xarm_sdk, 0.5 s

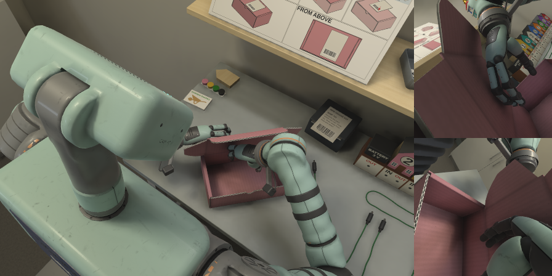R 389 -61 892, 24 2 -97, -8 100 0, 64, tips 13 1 104, 18 77 105, 4 77 105. L 388 30 911, 50 -35 -79, -63 48 -61, 62, tips 13 -2 105, 18 -77 105, 3 -76 105. Base. Camera -15 -226 1653, 45 32 -83, 59 -81 0
right.set_servo_cartesian([389.4, -61.0, 892.3, -179.9, 14.1, -175.2])
right.set_gripper_position(672)
right.move_thumb(13.2, 1.1, 104.2)
right.move_index(17.8, 77.4, 105.3)
right.move_middle(3.7, 77.4, 105.0)
left.set_servo_cartesian([387.9, 30.0, 910.7, -142.3, 1.1, -126.7])
left.set_gripper_position(654)
left.move_thumb(13.0, -2.0, 104.9)
left.move_index(17.7, -76.8, 105.5)
left.move_middle(3.4, -76.3, 105.0)
base.move(0.0, 0.0, 0.0)

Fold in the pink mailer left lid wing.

right.set_servo_cartesian([427.5, -131.6, 931.2, -195.8, 7.8, -171.8])
right.set_gripper_position(494)
right.move_thumb(12.6, 10.6, 104.2)
right.move_index(17.8, 68.7, 105.3)
right.move_middle(3.6, 68.9, 105.0)
left.set_servo_cartesian([391.4, -0.5, 866.6, -160.0, 5.2, -114.5])
left.set_gripper_position(652)
left.move_thumb(13.0, -2.0, 103.9)
left.move_middle(3.4, -76.4, 104.9)
base.move(0.1, 0.0, 0.0)
